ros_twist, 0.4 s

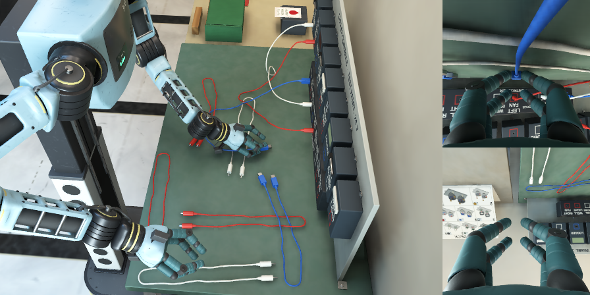R 331 -420 227, 85 0 -53, 0 100 1, 14, tips 19 -15 131, 19 15 131, -19 15 131, -19 -15 131. L 468 97 28, 83 19 -53, -22 98 0, 14, tips 18 15 131, 19 -15 131, -19 -15 131, -19 15 131. Base. Camera 429 -842 1112, -6 64 -76, 100 9 0

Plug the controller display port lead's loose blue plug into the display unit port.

right_twist: {linear: {x: -0.001, y: -0.001, z: 0.000}, angular: {x: 0.00, y: 0.00, z: 0.00}}
right_gripper: {position: 0.014}
right_thumb: {thumb_x: 0.000, thumb_y: 0.000, thumb_z: 0.000}
right_index: {index_x: 0.000, index_y: 0.000, index_z: 0.000}
right_middle: {middle_x: 0.000, middle_y: 0.000, middle_z: 0.000}
right_ring: {ring_x: 0.000, ring_y: 0.000, ring_z: 0.000}
left_twist: {linear: {x: 0.000, y: 0.000, z: -0.003}, angular: {x: 0.00, y: 0.00, z: 0.00}}
left_gripper: {position: 0.000}
left_thumb: {thumb_x: 0.000, thumb_y: -0.011, thumb_z: 0.000}
left_index: {index_x: 0.000, index_y: 0.005, index_z: 0.001}
left_middle: {middle_x: 0.000, middle_y: 0.008, middle_z: 0.000}
left_ring: {ring_x: 0.000, ring_y: -0.008, ring_z: 0.000}
cmd_vel: {linear: {x: 0.000, y: 0.000}, angular: {z: 0.000}}
